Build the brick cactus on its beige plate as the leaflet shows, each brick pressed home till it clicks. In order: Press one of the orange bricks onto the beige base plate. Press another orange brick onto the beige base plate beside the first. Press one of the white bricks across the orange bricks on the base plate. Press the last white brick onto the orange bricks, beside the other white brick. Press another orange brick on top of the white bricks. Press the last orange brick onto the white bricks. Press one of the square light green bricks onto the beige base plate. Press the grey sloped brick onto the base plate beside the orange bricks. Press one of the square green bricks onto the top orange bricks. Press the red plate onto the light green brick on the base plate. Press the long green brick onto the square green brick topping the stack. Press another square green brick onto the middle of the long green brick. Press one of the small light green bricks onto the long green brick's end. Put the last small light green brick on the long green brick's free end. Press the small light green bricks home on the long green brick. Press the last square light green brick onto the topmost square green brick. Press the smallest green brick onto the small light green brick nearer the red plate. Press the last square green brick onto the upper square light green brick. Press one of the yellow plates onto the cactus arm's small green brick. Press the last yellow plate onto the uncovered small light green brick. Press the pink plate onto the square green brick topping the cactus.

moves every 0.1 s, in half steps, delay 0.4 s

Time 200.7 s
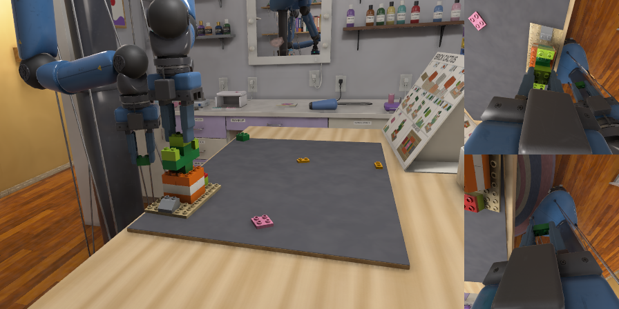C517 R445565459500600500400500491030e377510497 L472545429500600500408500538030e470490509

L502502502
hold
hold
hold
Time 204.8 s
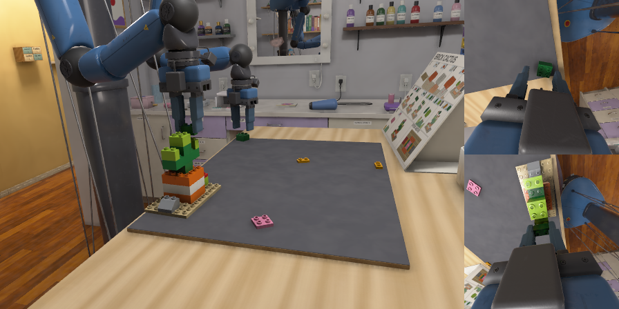C517 R476543438500600500408500539030e413509477 L507569546500600500428500570049e438507582

hold
hold
R504502501
hold
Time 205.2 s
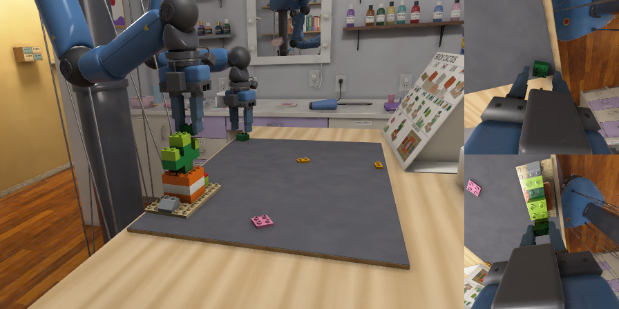C517 R476543438500600500408500539030e413509477 L506570547500600500428500570049e437507582

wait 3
R504504501
hold
hold
R504502499
hold
hold
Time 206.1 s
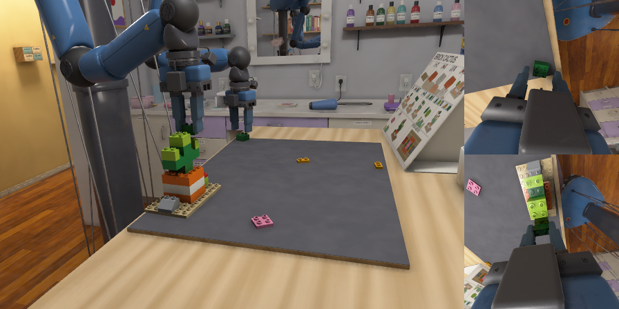C517 R476543439500600500408500539030e414509477 L506570547500600500428500570049e438507582

hold
hold
hold
R502510500
R502514498
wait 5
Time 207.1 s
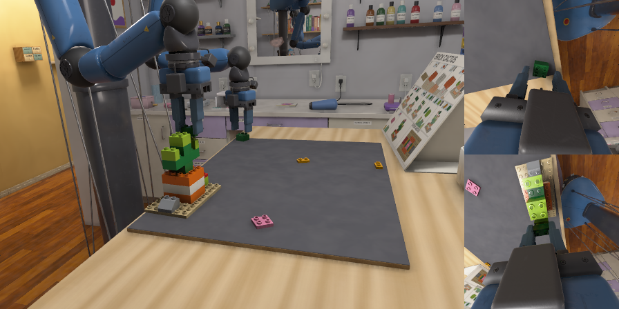C517 R476544438500600500408500539030e413509477 L506570547500600500428500570049e438507582

hold
R502504500
R502506500
R504508499
R504508501
hold
R504506499
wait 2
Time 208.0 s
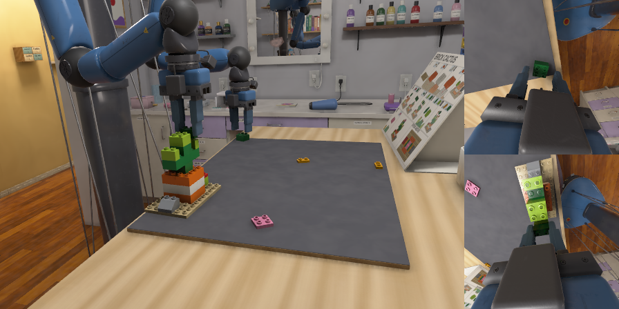C517 R476545438500600500408500539030e413509478 L506570547500600500428500570049e438507582

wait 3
R504508499 L506508499
R504512499 L508514499
R502514500 L506524499
R502514500 L504532499
L504528499
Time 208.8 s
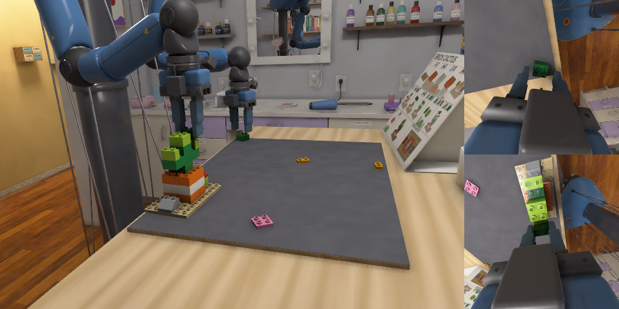C517 R476545438500600500408500539030e413509478 L506570547500600500428500570049e438507582

L504518501
R504508499
R504504499
hold
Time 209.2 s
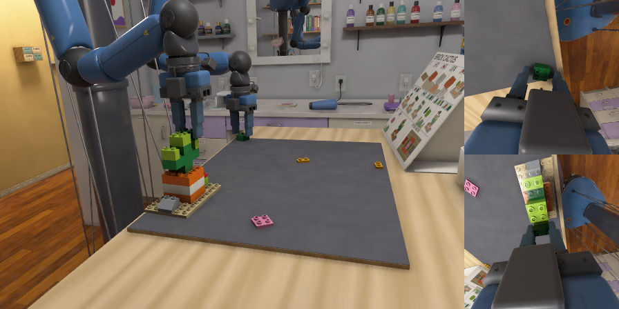C517 R476546439500600500408500539030e413509478 L506575546500600500428500570049e439507582

hold
hold
R502504500500500500513 L502504500500500500460
L502504500500500500460
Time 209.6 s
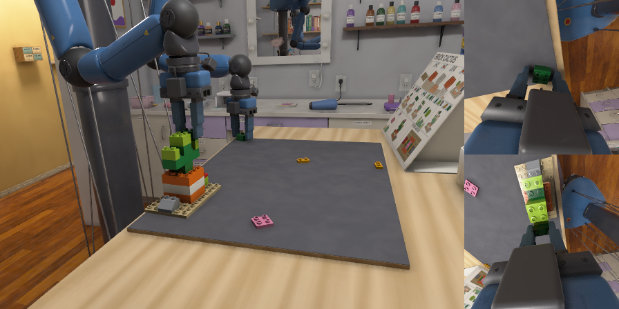C517 R476546439500600500408500539030e413509478 L507576546500600500428500570049e439507582

L504504501500500500460
hold
L504504501500500500463
hold
R506494499499500496500 L501500494
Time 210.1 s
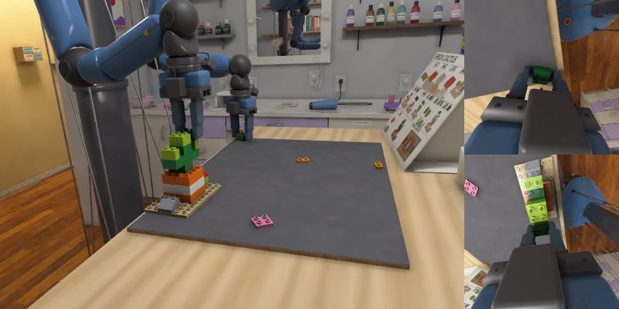C517 R476546439500600500408500539039e412509478 L506576546500600500428500570044e438507582

R508480497494500491500 L497490482
R494468503492502487500 L492480465500498500500
R472460511494502487500 L486470444500496500500
R445478520497504494500 L481464426500494502500
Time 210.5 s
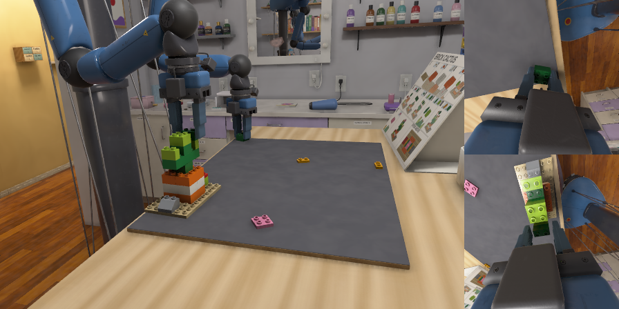C517 R476546438500600500408500539043e412509478 L507576546500600500428500570030e438507582

R424514530501506504500 L479460416498492502500
R415544534506506511500 L478460410498490500500
R415558534508508513500 L477462407498490500500
R420564531506508511500 L477464405498490502500
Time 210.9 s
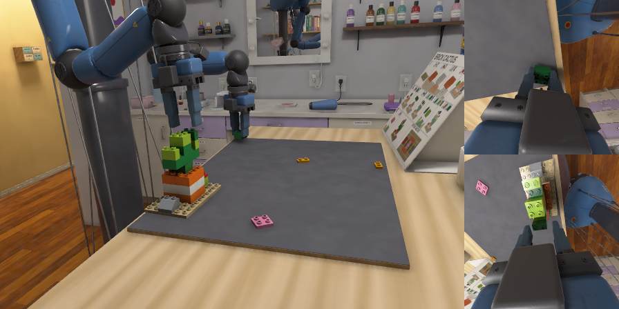C517 R472538440510599495409511539043e404511482 L504570536501600501427500568030e445508586

R424568530503508508500 L477464405498490502500
R430568529503506504500 L475466405500492502500
R439564525502506502500 L475468407500492502500
R456552518 L475468407498490500500
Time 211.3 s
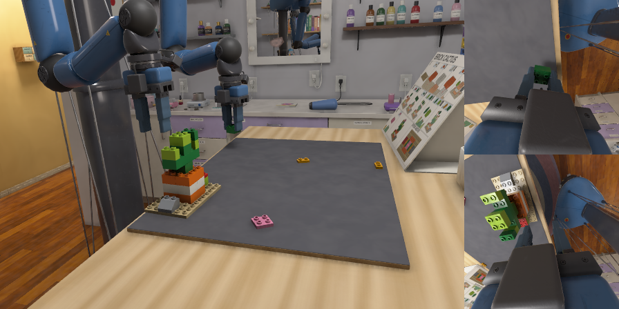C517 R452547447503600499411503545043e388512492 L498561517501600500422501563030e457511582

R475536510500502500500 L475468405498490500500
R489522506500502502500 L476470403500492502500
R498512502500502502500 L477470405500492502500
L477472405498492500500
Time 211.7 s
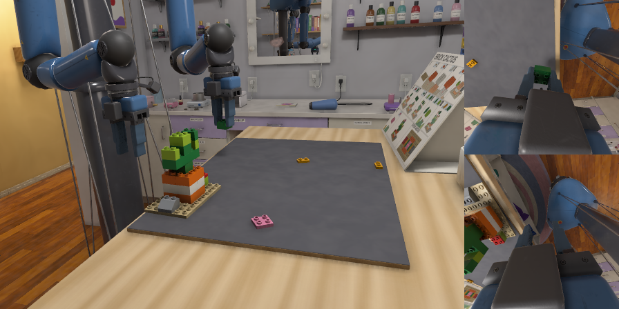C517 R437561453500600500413500549043e376510502 L492552496500600500418500557030e466512567

L475474403498490500500
L475476403498490502500
L475476403500492502500
L475478403500492500500
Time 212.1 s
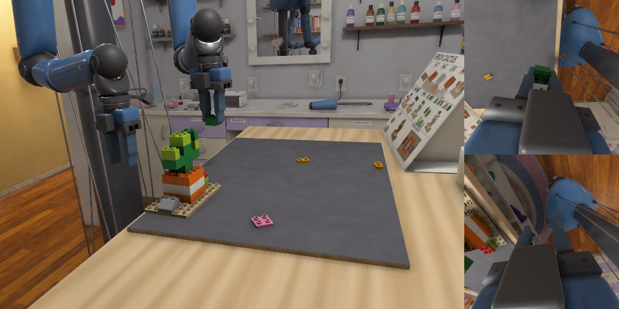C517 R434565454500600500413500550043e374509503 L485545475500600501414500552030e470509548

L475484403498492500500
L475490407498492500500
L479496416498492500500
L484504436498494500500
